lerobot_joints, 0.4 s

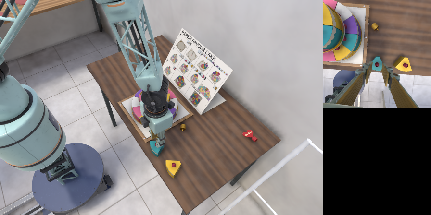R joints 40 43 124 0 13 -37, 505 -404 106, 0 0 -100, -6 -100 0, 38. Torso joints 201. Base. Camera 265 -797 971, 33 49 -80, 83 -56 0
{"j1.pos": 40.4, "j2.pos": 43.0, "j3.pos": 124.3, "j4.pos": 0.3, "j5.pos": 12.6, "j6.pos": -37.1, "grip.pos": 21, "t1.pos": 201.4, "forward.pos": 0.0, "left.pos": 0.0, "turn_left.pos": 0.0}

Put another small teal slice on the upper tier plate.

{"j1.pos": 40.4, "j2.pos": 44.5, "j3.pos": 124.3, "j4.pos": 0.0, "j5.pos": 11.1, "j6.pos": -36.8, "grip.pos": 22, "t1.pos": 201.3, "forward.pos": -0.2, "left.pos": 0.0, "turn_left.pos": 0.0}
